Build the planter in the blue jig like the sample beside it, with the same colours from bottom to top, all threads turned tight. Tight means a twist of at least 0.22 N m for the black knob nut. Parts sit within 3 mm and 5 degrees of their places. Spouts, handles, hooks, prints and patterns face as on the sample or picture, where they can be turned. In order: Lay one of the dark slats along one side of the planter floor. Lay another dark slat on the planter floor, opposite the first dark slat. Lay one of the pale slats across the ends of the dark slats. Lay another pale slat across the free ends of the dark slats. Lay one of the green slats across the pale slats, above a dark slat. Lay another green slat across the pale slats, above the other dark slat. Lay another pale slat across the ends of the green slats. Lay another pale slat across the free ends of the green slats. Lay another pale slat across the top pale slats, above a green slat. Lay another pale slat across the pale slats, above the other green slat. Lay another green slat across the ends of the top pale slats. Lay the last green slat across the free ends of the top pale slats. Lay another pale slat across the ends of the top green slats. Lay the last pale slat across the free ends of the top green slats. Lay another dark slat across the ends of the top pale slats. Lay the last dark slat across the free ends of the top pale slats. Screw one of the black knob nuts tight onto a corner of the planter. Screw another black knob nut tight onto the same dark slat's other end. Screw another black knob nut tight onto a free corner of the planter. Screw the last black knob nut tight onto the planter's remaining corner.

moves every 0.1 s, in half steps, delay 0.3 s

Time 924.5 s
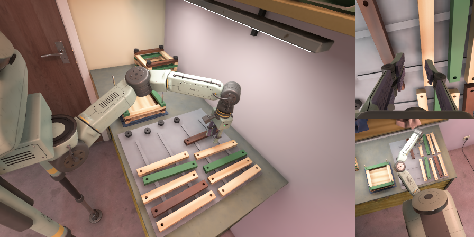C544 R559646375499600500534500406037e473595396

hold
R502502501
hold
hold
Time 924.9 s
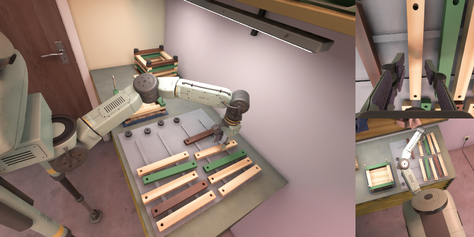C544 R564650372499600500541500409037e477596392

R500504500
R499512502
R499524502
R502534501
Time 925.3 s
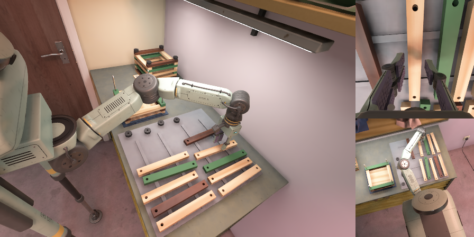C544 R565650372500600500541500409037e477596392

R501538498
R500538500
R499528502
R500518500
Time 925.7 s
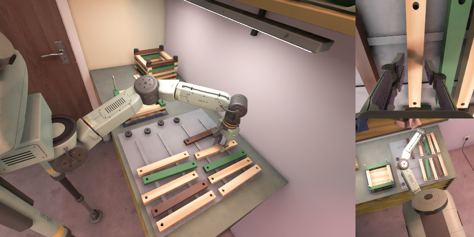C544 R565656372500600500541500409037e477599394

Re501496498
hold
hold
R500500500500500500482
